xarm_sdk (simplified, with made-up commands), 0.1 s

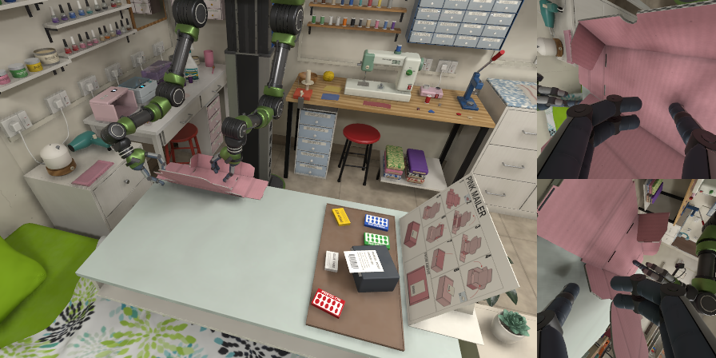R 608 -177 386, -28 86 -43, -60 19 78, 43, tips 0 -68 146, 12 -8 133, -12 -8 133. L 557 20 372, -2 -67 -74, 2 74 -67, 38, tips 0 63 148, 12 8 133, -12 9 133. Base. Camera 1514 446 1156, -76 -15 -63, -21 98 2
right.set_servo_cartesian([607.8, -176.7, 385.6, 118.7, 27.1, -147.7])
right.set_gripper_position(288)
right.move_thumb(0.0, -68.2, 145.6)
right.move_index(11.5, -8.3, 132.8)
right.move_middle(-11.5, -8.3, 132.8)
left.set_servo_cartesian([556.9, 20.1, 372.5, -137.7, 0.1, 178.6])
left.set_gripper_position(254)
left.move_thumb(0.0, 63.0, 148.2)
left.move_index(11.5, 7.8, 133.3)
left.move_middle(-11.5, 8.7, 132.8)
base.move(0.0, 0.0, 0.0)

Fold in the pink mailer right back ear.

right.set_servo_cartesian([608.6, -176.3, 384.8, 118.6, 27.1, -147.7])
right.set_gripper_position(289)
right.move_thumb(0.0, -68.0, 145.9)
right.move_index(11.5, -8.8, 132.9)
right.move_middle(-11.5, -8.8, 132.9)
left.set_servo_cartesian([556.6, 17.4, 364.1, -135.9, 0.2, 178.3])
left.set_gripper_position(406)
left.move_thumb(0.0, 86.6, 137.6)
left.move_index(11.5, 7.1, 133.4)
left.move_middle(-11.5, 8.7, 132.1)
base.move(-0.1, -0.2, 0.0)
